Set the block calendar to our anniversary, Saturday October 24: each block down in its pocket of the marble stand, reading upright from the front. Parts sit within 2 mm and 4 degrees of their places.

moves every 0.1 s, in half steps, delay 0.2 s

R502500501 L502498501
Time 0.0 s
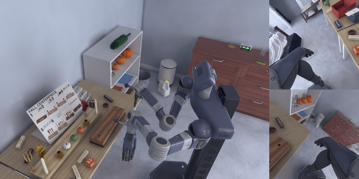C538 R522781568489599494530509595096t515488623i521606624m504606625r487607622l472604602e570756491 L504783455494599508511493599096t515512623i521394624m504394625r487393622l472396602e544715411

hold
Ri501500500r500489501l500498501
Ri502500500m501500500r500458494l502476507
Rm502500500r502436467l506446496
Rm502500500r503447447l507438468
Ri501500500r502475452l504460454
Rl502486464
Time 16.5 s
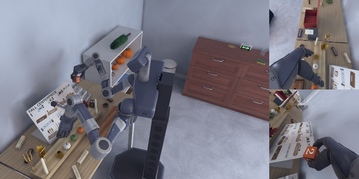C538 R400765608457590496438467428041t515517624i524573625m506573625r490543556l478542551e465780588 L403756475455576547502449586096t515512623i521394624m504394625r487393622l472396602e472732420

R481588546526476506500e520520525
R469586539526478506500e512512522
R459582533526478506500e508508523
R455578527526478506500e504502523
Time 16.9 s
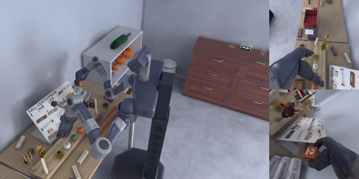C538 R399784620452588505454480413041t515517624i524573625m507573625r490543556l478542551e471787596 L403756475455576547502449586096t515512623i521394624m504394625r487393622l472396602e472732420

R456564519523482507500
R461550512519486508500
R474536505511490505500
R488524504506494502500
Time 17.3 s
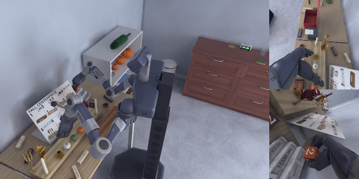C538 R389801627447584513470495405041t515517624i524573625m507573625r490543556l478542551e472788601 L403756475455576547502449586096t515512623i521394624m504394625r487393622l472396602e472732420

R497512501
hold
Rt502518497i499492499
hold
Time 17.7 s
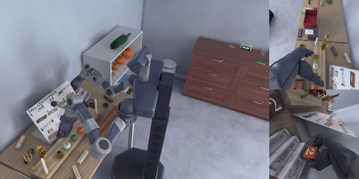C538 R385807627445582514475500403041t515517624i524573625m507573625r490543556l478542551e472787602 L403756475455576547502449586096t515512623i521394624m504394625r487393622l472396602e472732420

hold
hold
R502500501
hold
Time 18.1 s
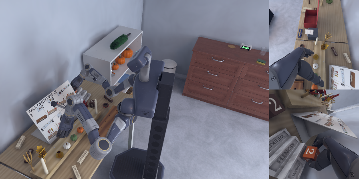C538 R385807627445582514475500403041t515517624i524573625m507573625r490543556l478542551e472787602 L403756475455576547502449586096t515512623i521394624m504394625r487393622l472396602e472732420

hold
hold
R502502501502502501500
R504506500
R504508500502502501500
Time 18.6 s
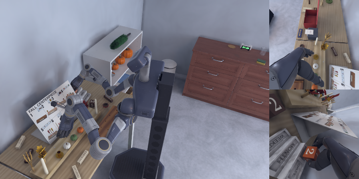C538 R385808627445582515475500403041t515517624i524573625m507573625r490543556l478542551e472787602 L403756475455576547502449586096t515512623i521394624m504394625r487393622l472396602e472732420

R504506502502504501500
R504506502
R504504502500500500500
R504504502
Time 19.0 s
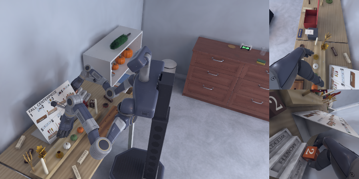C538 R385809627445582517472501404041t515517624i524573625m507573625r490543556l478542551e473789601 L403756475455576547502449586096t515512623i521394624m504394625r487393622l472396602e472732420

R504504502
R502504501
R502502501
hold
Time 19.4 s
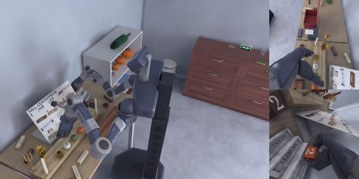C538 R385811627445582517473501404041t515517624i524573625m507573625r490543556l478542551e473789601 L403756475455576547502449586096t515512623i521394624m504394625r487393622l472396602e472732420

hold
R502500501t501509499i499496499m500496499
Rt499500500i500499500m500499500
Rt500499500i500502500m500502500
Rt500497500i500503500m500503500
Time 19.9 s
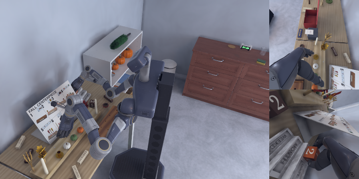C538 R385811627445582517473501404042t515517624i524574625m507573625r490543556l478542551e474789601 L403756475455576547502449586096t515512623i521394624m504394625r487393622l472396602e472732420

Rt500497500i500504500m500504500
Rt500493500i500508500m500508500r500499502l500499501
Rt500489500i500513500m500513500r500500504l501498505
Rt500491500r500499505l500498503
Rt500495500r500499503l501498505
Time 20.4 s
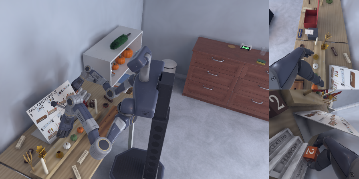C538 R385811627445582517473501404051t515513624i524578626m507578626r490543556l478542551e474789601 L403756475455576547502449586096t515512623i521394624m504394625r487393622l472396602e472732420

Rr500497504l500500503
R504488500r500498504
R509470499l500500502
R514452503r500500502
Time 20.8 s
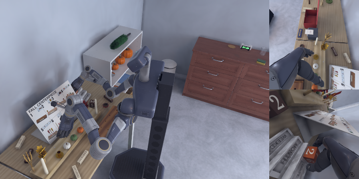C538 R385811627445582517473501404071t515504625i524589625m507589626r490541562l478540556e474789601 L403756475455576547502449586096t515512623i521394624m504394625r487393622l472396602e472732420

R516436513r500500502
R518420525501498503500l501500501
R521410532500496504500
R532406533500496504500l501500501e476460522
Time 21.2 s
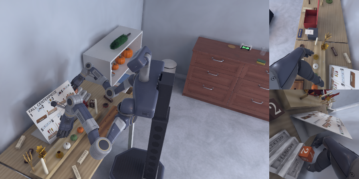C538 R387802628445582517473502404071t515504625i524589625m507589626r490540565l478540558e472788602 L403756475455576547502449586096t515512623i521394624m504394625r487393622l472396602e472732420

R543408526500496504500
R555422514500496504500
R563446500500496504500
R564462492e517518516
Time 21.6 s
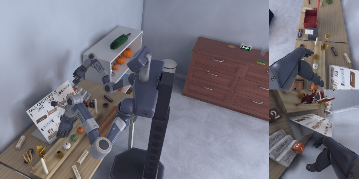C538 R393782635441580516475501403071t515504625i524589625m507589626r490540566l479540559e468780607 L403756475455576547502449586096t515512623i521394624m504394625r487393622l472396602e472732420

R574476483499498502500e555546551
R589492472498496504500e587564568
R598512460498494504500e595568547
R597528453498494504500e590566517
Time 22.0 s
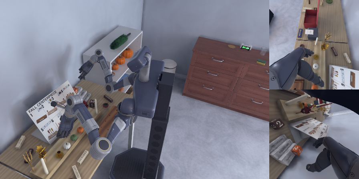C538 R408772633439578516477501403071t515504625i524589625m507589626r490540566l479540559e473784612 L403756475455576547502449586096t515512623i521394624m504394625r487393622l472396602e472732420

R585546450498494504500e593566495
R570564451498494504500e601564481
R550580451498494504500e603560464
R532590455498494506500e593552441
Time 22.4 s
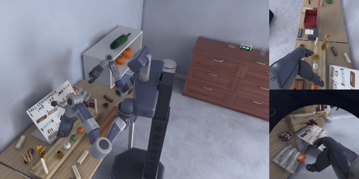C538 R428777624436575514480501402071t515504625i524589625m507589626r490540566l479540559e493799618 L403756475455576547502449586096t515512623i521394624m504394625r487393622l472396602e472732420

R515594459498496506500
R504596465500496504500
R498588469501496503500
R495574474501496503500
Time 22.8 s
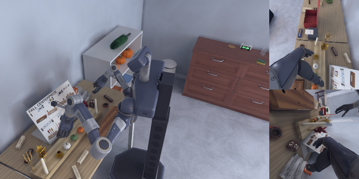C538 R435796614433573511483500401071t515504625i524589625m507589626r490540566l479540559e513810606 L403756475455576547502449586096t515512623i521394624m504394625r487393622l472396602e472732420

R494556483
R496540488499498502500
R499522491
R502508496499500502500
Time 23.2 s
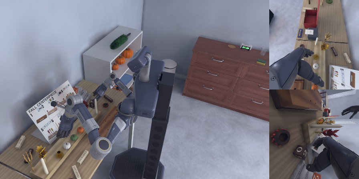C538 R433813608431572510486500401071t515504625i524589625m507589626r490540566l479540559e523813596 L403756475455576547502449586096t515512623i521394624m504394625r487393622l472396602e472732420

hold
hold
R497514503
R490528504
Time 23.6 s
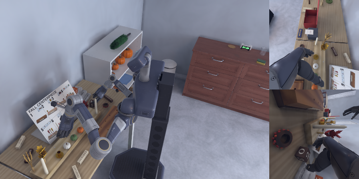C538 R433816607430571510486500401071t515504625i524589625m507589626r490540566l479540559e525813594 L403756475455576547502449586096t515512623i521394624m504394625r487393622l472396602e472732420

R487536505
R487536505t500504500i500496500m500496500
R492532503t500503500i500498500m500498500
R498526499t500508500i500496500m500496499r500501498l500500498
